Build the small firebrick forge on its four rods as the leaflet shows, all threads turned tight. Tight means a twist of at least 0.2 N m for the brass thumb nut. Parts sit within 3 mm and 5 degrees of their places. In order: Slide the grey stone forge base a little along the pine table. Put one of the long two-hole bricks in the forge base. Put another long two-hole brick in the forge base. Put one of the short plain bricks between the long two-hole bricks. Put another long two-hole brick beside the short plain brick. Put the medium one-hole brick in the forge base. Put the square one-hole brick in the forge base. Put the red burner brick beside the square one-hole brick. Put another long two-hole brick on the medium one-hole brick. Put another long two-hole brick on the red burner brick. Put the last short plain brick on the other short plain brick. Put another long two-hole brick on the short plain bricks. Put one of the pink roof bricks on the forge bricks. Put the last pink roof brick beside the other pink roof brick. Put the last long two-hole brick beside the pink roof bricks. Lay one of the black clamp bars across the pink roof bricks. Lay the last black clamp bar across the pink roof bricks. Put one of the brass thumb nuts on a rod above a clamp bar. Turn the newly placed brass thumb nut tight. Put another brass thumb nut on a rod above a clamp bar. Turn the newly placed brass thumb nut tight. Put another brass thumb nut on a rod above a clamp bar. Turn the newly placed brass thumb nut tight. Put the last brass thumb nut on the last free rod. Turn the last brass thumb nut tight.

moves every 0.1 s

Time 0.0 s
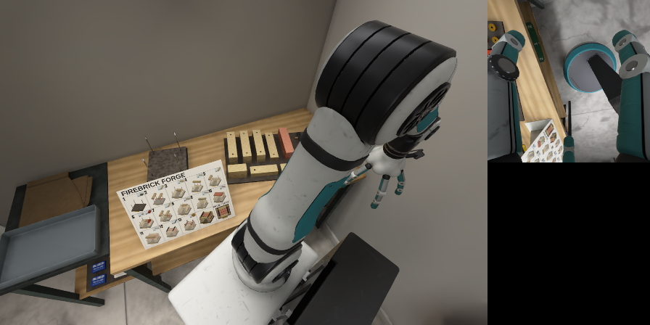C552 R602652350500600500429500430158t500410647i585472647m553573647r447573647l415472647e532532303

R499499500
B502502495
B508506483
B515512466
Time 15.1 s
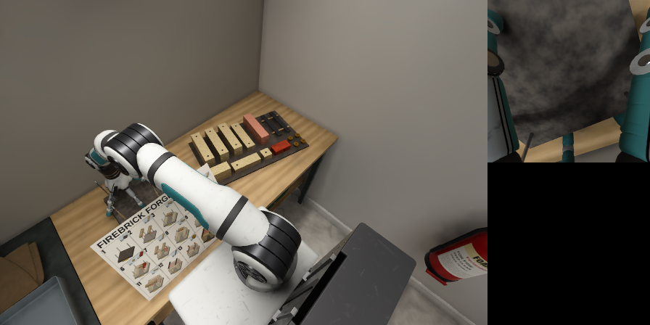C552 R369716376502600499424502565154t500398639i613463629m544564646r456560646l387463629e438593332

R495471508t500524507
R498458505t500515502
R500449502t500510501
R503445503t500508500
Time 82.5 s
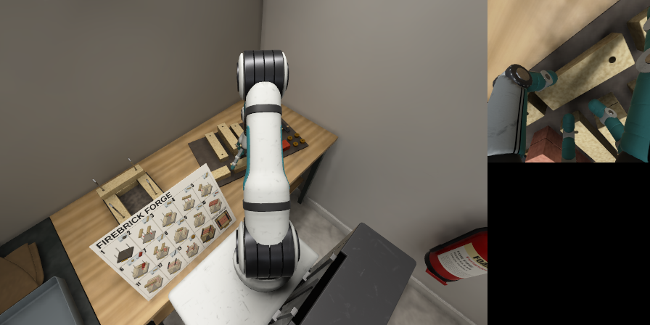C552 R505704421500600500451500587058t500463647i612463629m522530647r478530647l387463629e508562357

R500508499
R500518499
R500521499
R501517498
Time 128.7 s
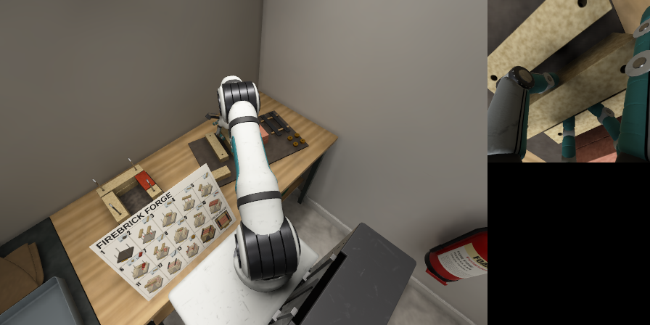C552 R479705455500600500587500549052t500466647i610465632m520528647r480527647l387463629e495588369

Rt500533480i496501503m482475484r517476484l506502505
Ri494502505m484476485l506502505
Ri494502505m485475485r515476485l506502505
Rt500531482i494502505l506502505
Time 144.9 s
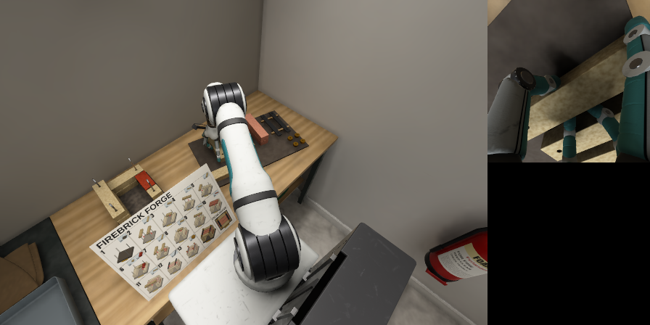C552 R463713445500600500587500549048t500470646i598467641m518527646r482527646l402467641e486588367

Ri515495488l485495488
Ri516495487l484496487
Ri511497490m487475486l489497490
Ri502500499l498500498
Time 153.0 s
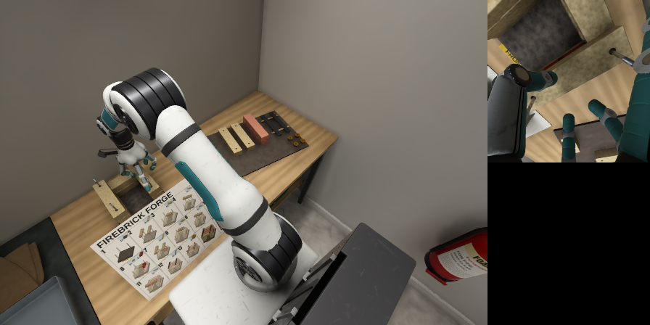C552 R394681383500600500568500573058t500463646i612463629m521530647r478530647l389464631e458559330

R541479510500481500500
R549496511500477500500
R551507512500477500500
R551512512500477499500
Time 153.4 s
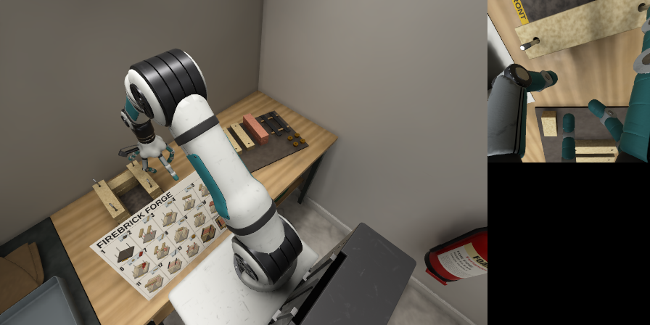C552 R415678389499600500539500592058t500463646i612463629m521530647r478530647l389464631e468551331

R551514511500476499500
R550514511500476500500
R550513511500476500500
R551513511500476500500
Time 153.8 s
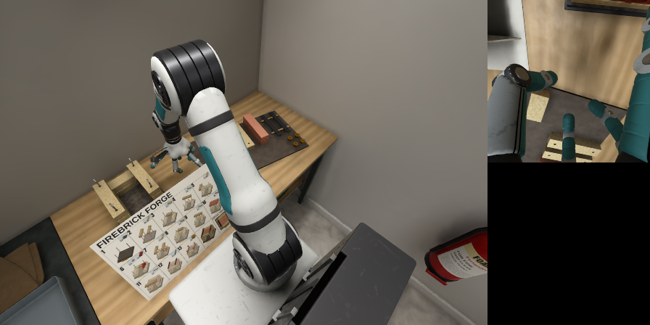C552 R436684394500600500504500600058t500463646i612463629m521530647r478530647l389464631e476549334

R551514511500476499500
R550514511500477499500
R550514511500477500500
R549516511500477500500
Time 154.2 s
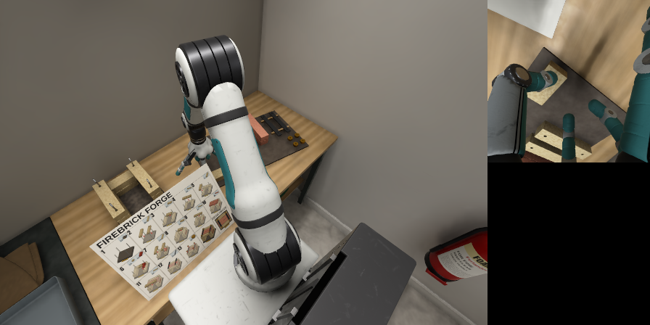C552 R454690398499600500474500597058t500463646i612463629m521530647r478530647l389464631e484549339

R545522510500478499500
R534526507500483499500
R519526504500491500500
R508519501501497500500
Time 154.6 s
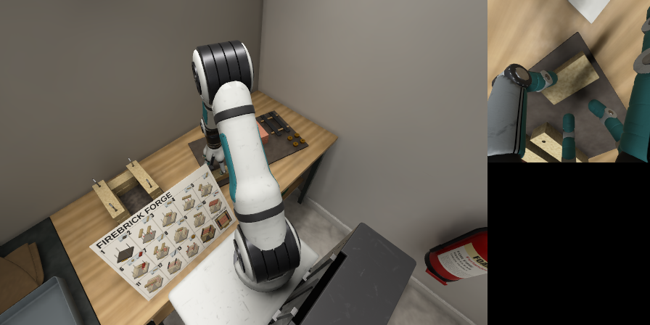C552 R469702401500600499451501587058t500463646i612463629m521530647r478530647l389464631e488554347

R502509500
hold
R500499499
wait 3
R500499499
hold
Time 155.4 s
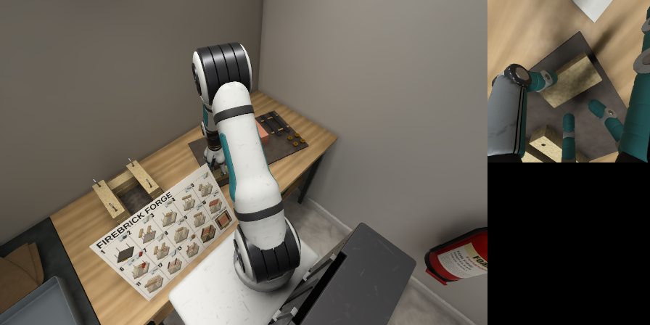C552 R469703401500600500451500587058t500463646i612463629m521530647r478530647l389464631e488556348

R500499499
hold
hold
R501508499
R500518499
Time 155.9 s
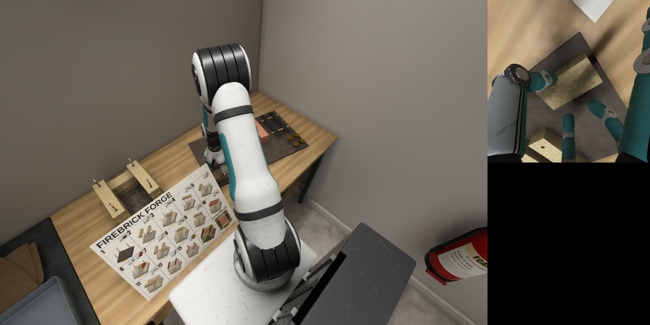C552 R469706401500600500451500587058t500463646i612463629m521530647r478530647l389464631e488556349

R500521500
R501517500
R501509499
hold
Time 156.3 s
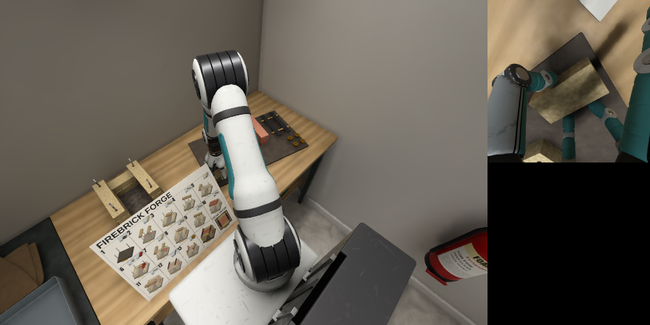C552 R469712401500600500451500587058t500463646i612463629m521530647r478530647l389464631e486561352

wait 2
Rt500501500m499499500r501498500
Rt500505500m497496500r503496500
Rr503496500
Rt500505500m497496500r503496500
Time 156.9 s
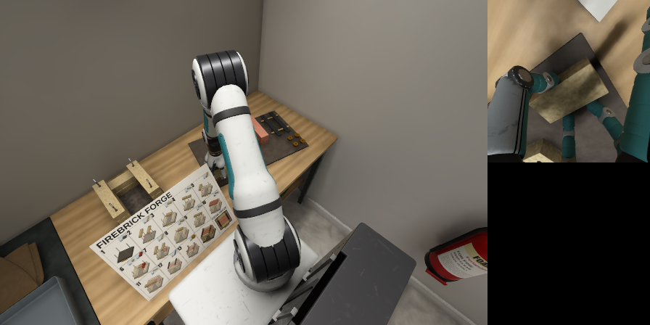C552 R469712401500600500451500587051t500466647i612463629m520527647r480527647l389464631e486561352

Rt500506498m497496498r503495498
R501500499t500518492i496502504m490486493r510486493l501501501
Rt500529483i494502505m484478486r516478486l504502503
Rt500531481i494502505m484476485r517476484l506502505
Rt500532481i494502505m484475485r517475484l506502505
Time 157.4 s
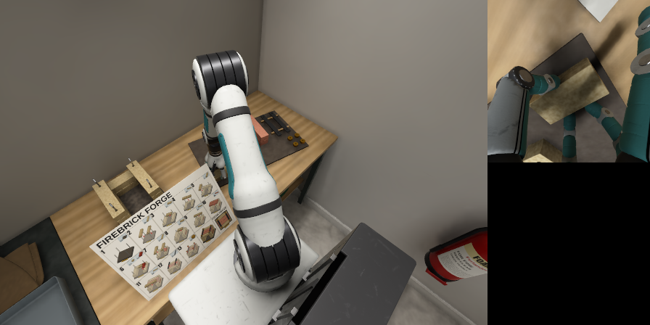C552 R469712401500600500451500587047t500469645i607465634m517526646r483526646l395466636e486561352

Rt500531482i494502505r516475485l504501503
Ri494502505r515474485
Ri494502504m485475485l502500501
Ri494502504
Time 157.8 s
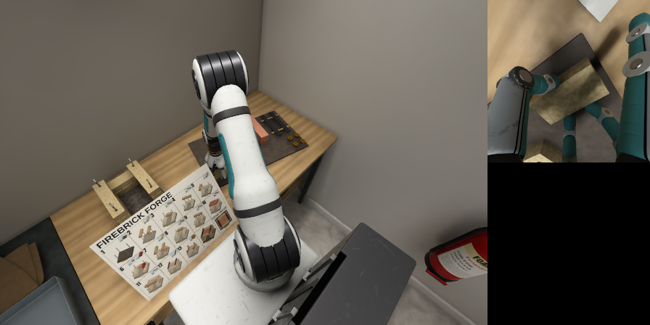C552 R469712401500600500451500587047t500469645i600467640m517526646r483526646l400467640e486561352

Ri506498494l494498495
Ri508498493
Ri509497493l494498494
Ri509497493l493498494
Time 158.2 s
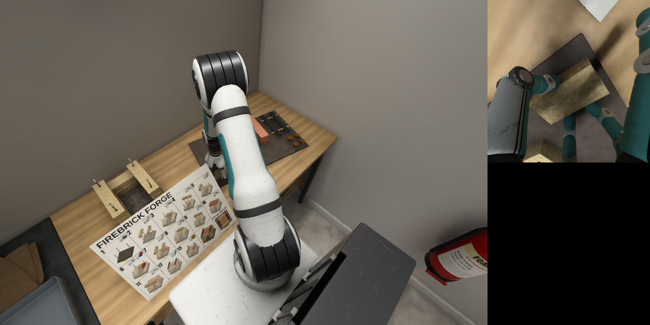C552 R469712401500600500451500587047t500469645i607465634m517526646r483526646l394465635e486561352

Rl494498494
hold
hold
hold
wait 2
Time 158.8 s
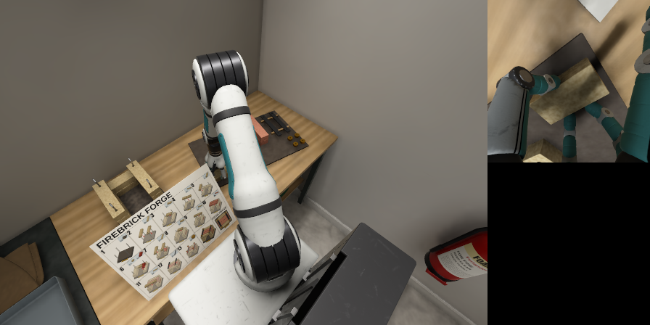C552 R469712401500600500451500587047t500469645i612464630m517526646r483526646l389464629e486561352

R499483499
R495467498
R485456497500499500500
R475455495500498500500
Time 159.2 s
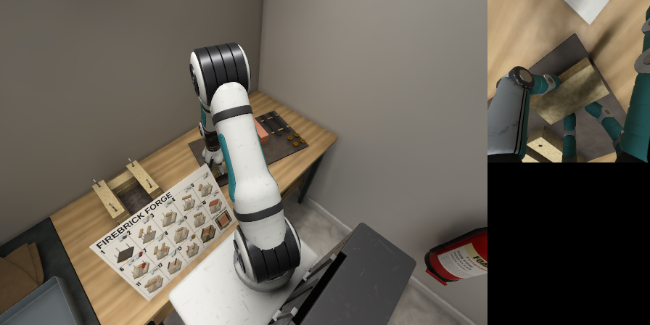C552 R467703400500600500451500587047t500469645i612464630m517526646r483526646l389464629e487554346

R463460493500497500500
R455467492500497500500
R450473491500496500500
R449476491499496500500
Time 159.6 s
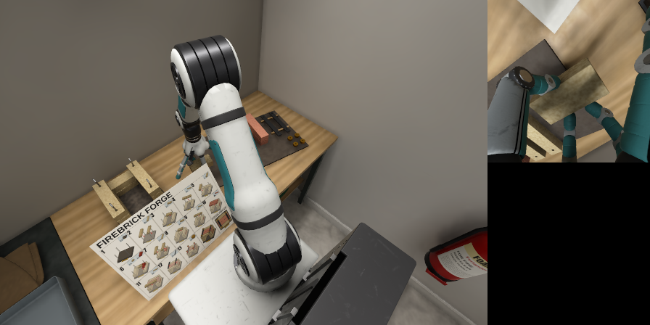C552 R448686397500600500447500585047t500469645i612464630m517526646r483526646l389464629e482548337

R449477491499496500500
R449477491500496501500
R449477491500496501500
R449477491500496501500
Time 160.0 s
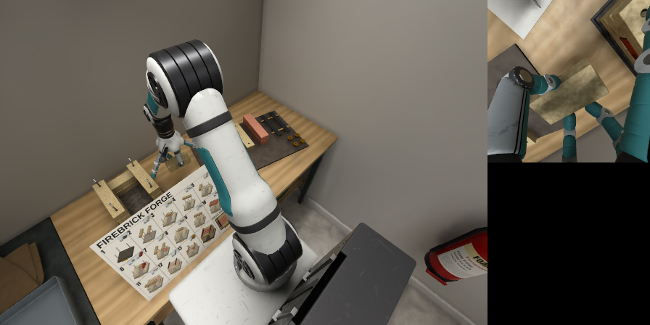C552 R425677394500600500442500581047t500469645i612464630m517526646r483526646l389464629e474549332

R449478491500496501500
R450478491500497500500
R450477491500497500500
R449476491500496501500
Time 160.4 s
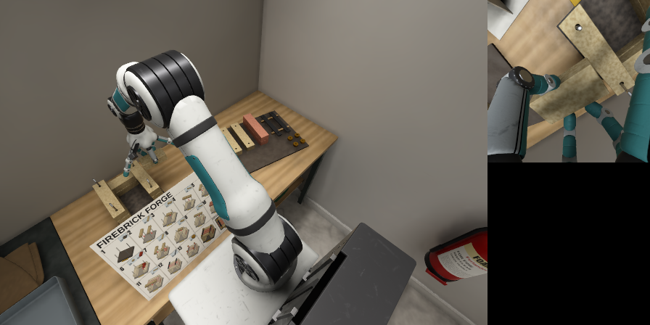C552 R403667390501600500438500578047t500469645i612464630m517526646r483526646l389464629e466552329

R450477491500496501500
R450477491500496501500
R449479491500496501500
R449484491500496500500
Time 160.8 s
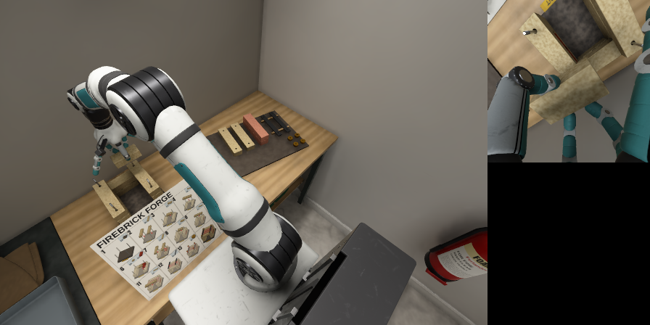C552 R381658386500600500433500574047t500469645i612464630m517526646r483526646l389464629e457559328

R453501492500496500500
R460521493500497501500
R476540496
R491548499500499501500
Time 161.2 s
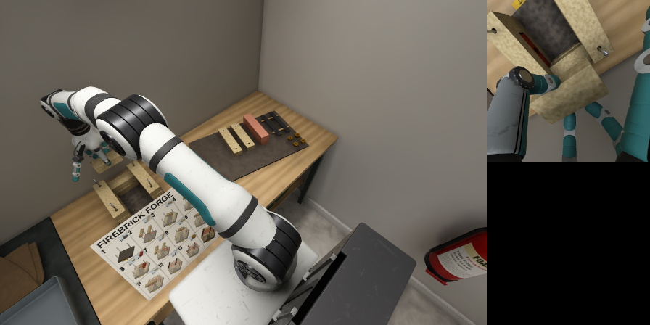C552 R365663383501600500430500572047t500469645i612464630m517526646r483526646l389464629e446573330

R500544500
R502533500
R502517499
R502505500
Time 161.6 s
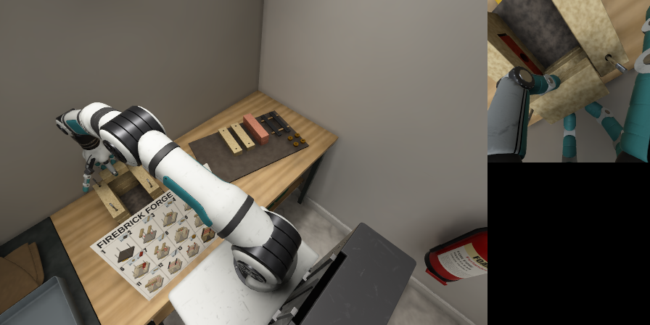C552 R363681383500600500430500571047t500469645i612464630m517526646r483526646l389464629e443580331

hold
hold
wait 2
R502498500
R503498500
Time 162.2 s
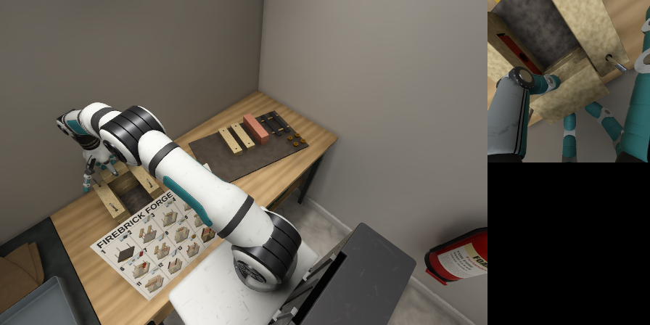C552 R363681383500600500430500571047t500469645i612464630m517526646r483526646l389464629e443580331

hold
hold
hold
R501502500
R501506500
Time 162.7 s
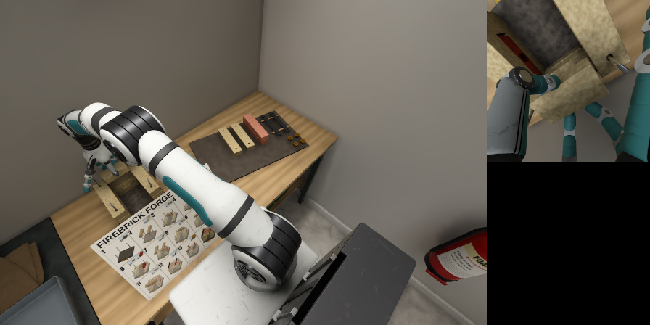C552 R364681384500600500430500571047t500469645i612464630m517526646r483526646l389464629e443580331

R501509500
R502511500
R502513499
R502513500
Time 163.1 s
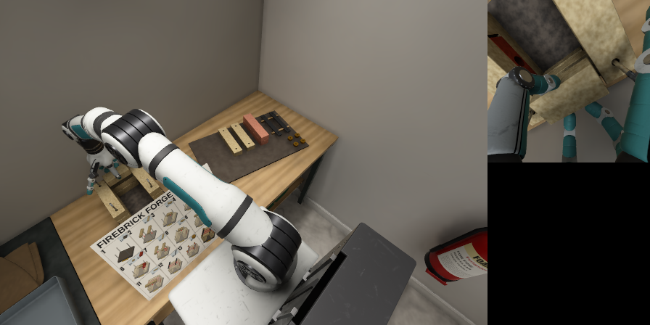C552 R364687383500600500430500571047t500469645i612464630m517526646r483526646l389464629e442582332

R501513500
R501513500
R501508500
hold
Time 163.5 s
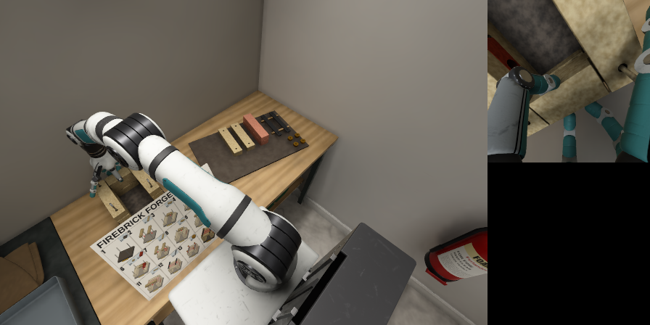C552 R363692384500600500430500571047t500469645i612464630m517526646r483526646l389464629e441586333

hold
Rt500524488m488481490r512480490
Rt500509496m496493497r504493497
Rt500499500m500500501r500500501
Rm501500500r500501500
Rm500501500
Rt500500499m501500499r499500499
Rt500499499m501501499r498501499
Rt500499500
Rt500499500
Rm501500500
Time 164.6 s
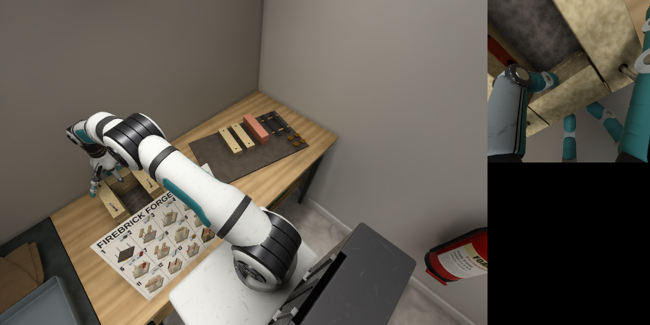C552 R363692384500600500430500571053t500465645i612464630m519529645r481529646l389464629e441586333

Rt500501500
Rt500500501m501500501r499501501
hold
R502496500
R503485501t500499500m501500500l499500500
R507473505500499500500r499500500l500500501
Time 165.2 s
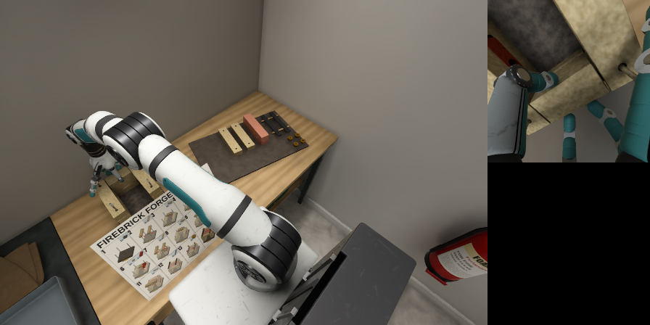C552 R364690384500600500430500571055t500465646i612464630m520529646r480530646l388463629e442584332

R516468515500498500500t500499500i501500499l499500500
R527473526500497500500t500499500m501501500
R534487534500497500500
R537500537500496500500
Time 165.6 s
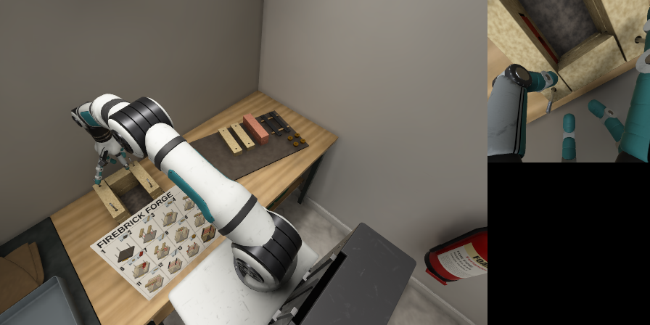C552 R371680392500600500427500569057t500464646i613464629m521530646r479530646l387463629e448577336

R537507538500496500500
R538508537500496500500
R539509537500495500500
R539508537500495500500t500499500
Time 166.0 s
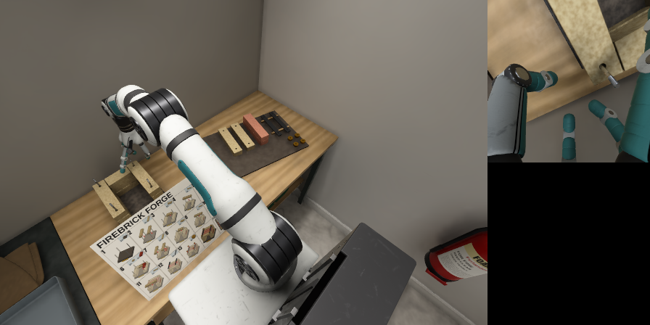C552 R389684409500600500423500563057t500464646i613463629m521530646r479530646l387463629e454578344

R540508536500494500500
R541509534500492500500
R543509532501490500500
R544508530501488500500
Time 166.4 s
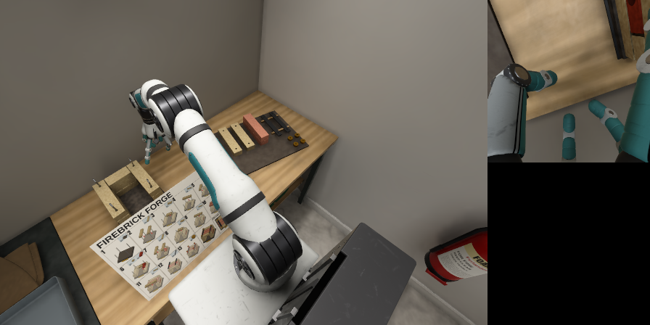C552 R406688424500600500416500554058t500463646i613463629m521530646r479530646l387463629e462580351

R545508528500487500500
R546509526500485500500
R547509524500483500500
R548508522501482499500
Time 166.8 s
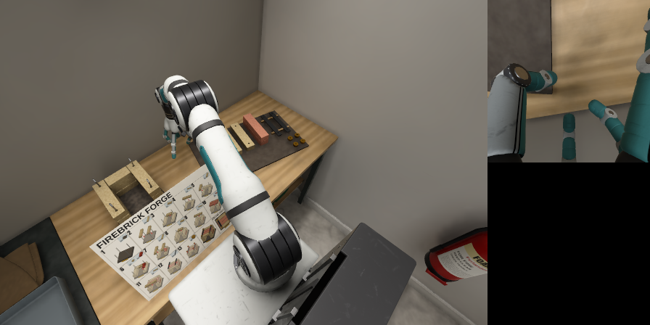C552 R425692436499600499406500534058t500463646i613463629m521530646r479530646l387463629e470581357

R549508520501481499500
R549509518500479500500
R550509517500477500500
R550508516500477500500
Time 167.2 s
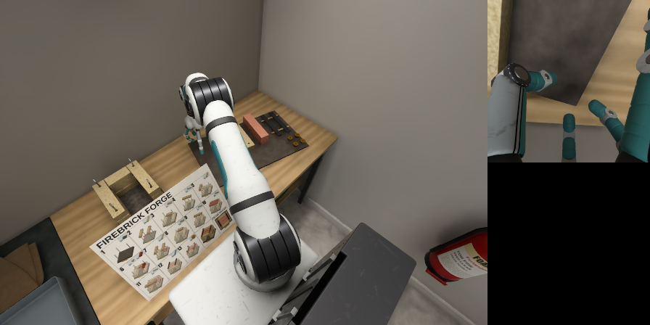C552 R446696444500600500400500503058t500463646i613463629m521530646r479530646l387463629e479582362

R550508515500477500500
R551508514500476500500
R551508514501476500500
R548509514501477500500
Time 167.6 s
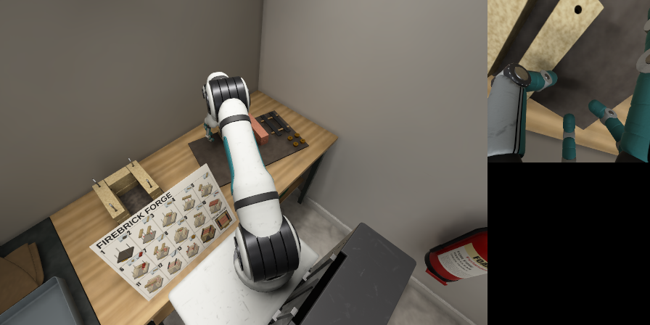C552 R468700451500600500405499469058t500463646i613463629m521530646r479530646l387463629e489584366

R537511510500482499500
R524512506500489499500
R511508502501495500500
R503501500501498500500
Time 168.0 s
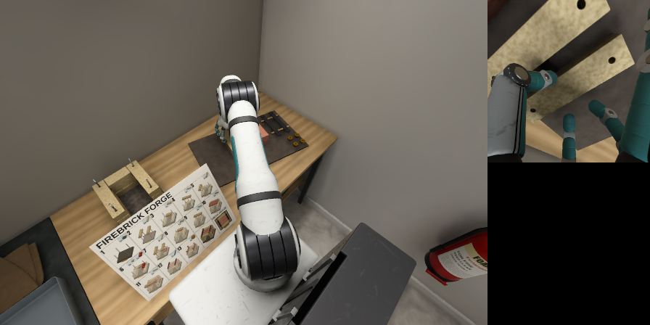C552 R479705454500600500412500452058t500463646i613463629m521530646r479530646l387463629e495588369

R500498499
hold
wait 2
R499498498
R498498498
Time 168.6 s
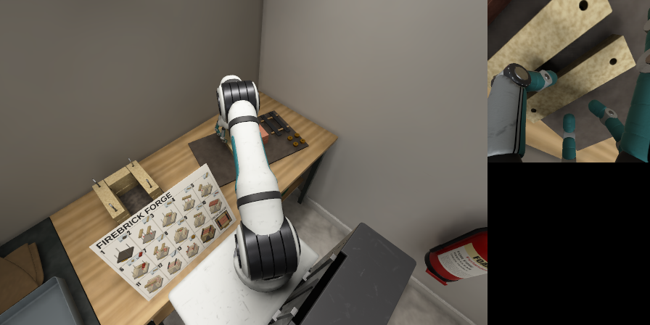C552 R479705454500600500413500451058t500463646i613463629m521530646r479530646l387463629e495587369

hold
hold
hold
R500509498
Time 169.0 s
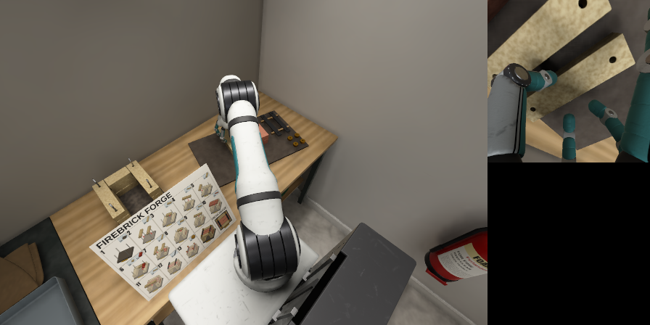C552 R478705454500600500413500451058t500463646i613463629m521530646r479530646l387463629e494587369

R500518498
R500521498
R500516499
R500509499
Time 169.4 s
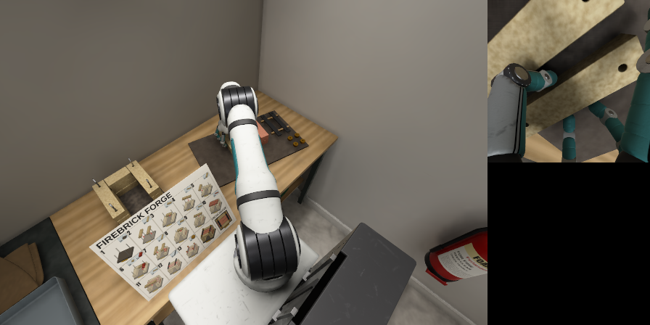C552 R478713454500600500413500451058t500463646i613463629m521530646r479530646l387463629e494593370

R500502499
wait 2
Rt500501500m500499500r500499500
Rt500504500m498497500r502496500
Rt500508500
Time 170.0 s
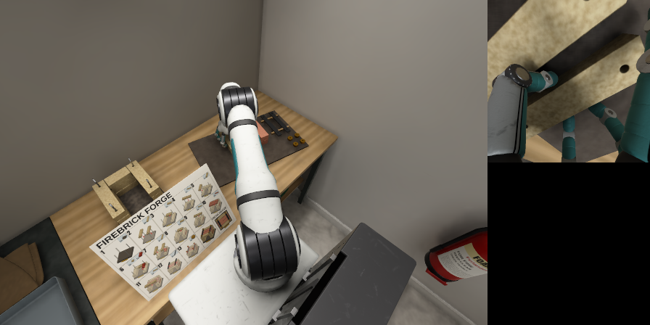C552 R478713454500600500413500451054t500465646i613463629m521529646r480528646l387463629e494593371

Rt500504500m498497500r503496500
Rt500499500m498497500r500499500
Rt500506498i499500501m497496499r503495498l501500501
Rt500520491i497501503m491487494r510486493l505502504
R501499499t500531483i494502505m485479488r516478487l506502505
Rt500533480i494502505m484477485r517476485l506502505
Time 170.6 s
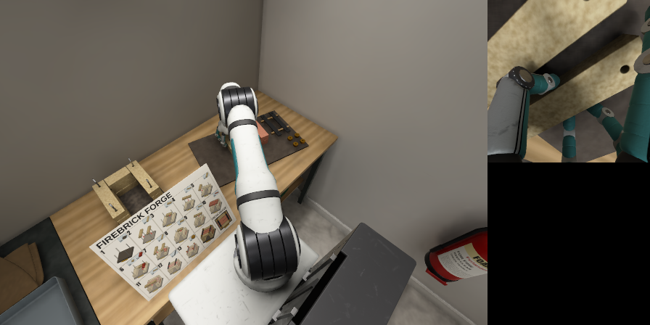C552 R478714454500600500413500451048t500468646i610464631m518527646r482526646l391465633e494593371

Rt500532481i494502505m485476485r516475485l506502505
Rt500531482i494502505r515475485l506502505
Ri494502504m486476486l506502504
Ri494502504l506502504
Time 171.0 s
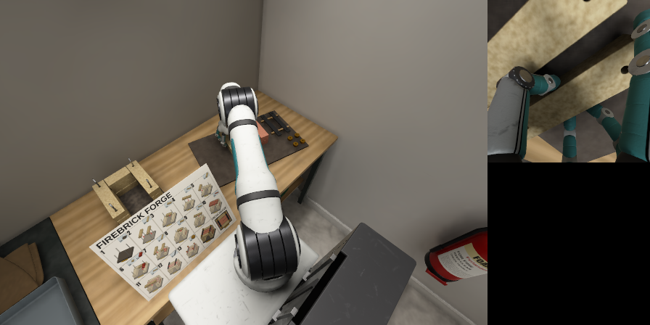C552 R479714454500600500413500451047t500469645i603467637m517526646r483527646l398467638e494593371

Ri507498493l493498494
Ri509497492r514474485l488497490
Ri508498493l485496487
Rl492498493
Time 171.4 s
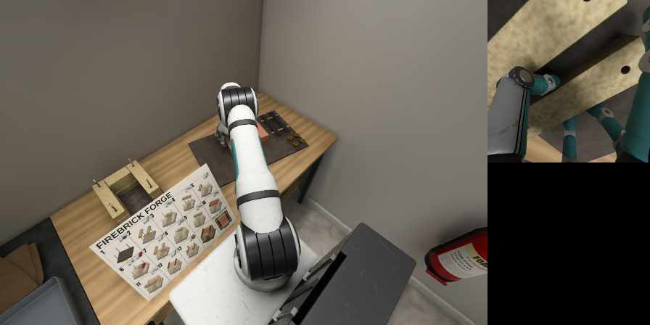C552 R479714454500600500413500451047t500469645i610464630m517526646r483526646l386463628e494593371

Ri502499498l499500500
Rl503501503
Rl504501504
hold
hold
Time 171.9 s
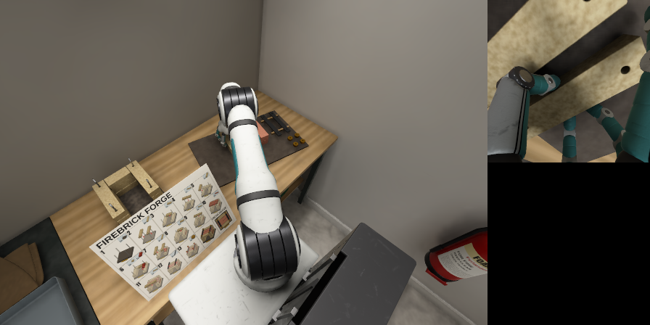C552 R479714454500600500413500451047t500469645i610464630m517526646r483526646l388464630e494593371

hold
R498483498500501500500
R495468496500502500500
R486457491500504500500
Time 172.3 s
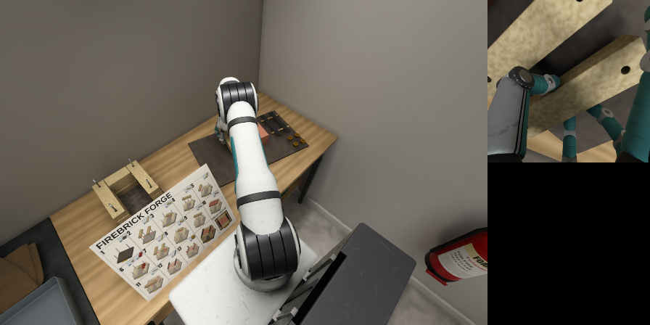C552 R477705453500600500412500453047t500469645i610464630m517526646r483526646l389464631e494589369

R477456484500507500500
R466462478500511500500
R459472473500513500500
R456481471500514500500
